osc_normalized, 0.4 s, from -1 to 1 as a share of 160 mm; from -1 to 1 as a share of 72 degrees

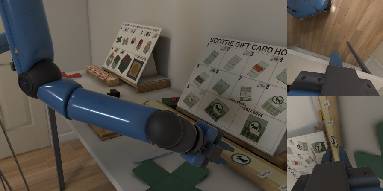R 220 -676 79, 67 -51 -55, -43 33 -84, 26. L 503 251 68, 0 0 -100, 44 90 0, 0. Base. Camera -389 -702 452, 87 35 -35, 37 -93 -1

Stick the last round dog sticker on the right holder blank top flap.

[0.091, -0.078, -0.076, -0.004, 0.002, 0.000, 0.45, 0.000, 0.000, 0.000, 0.000, 0.000, 0.000, 1.00, 0.000, 0.000, 0.000]
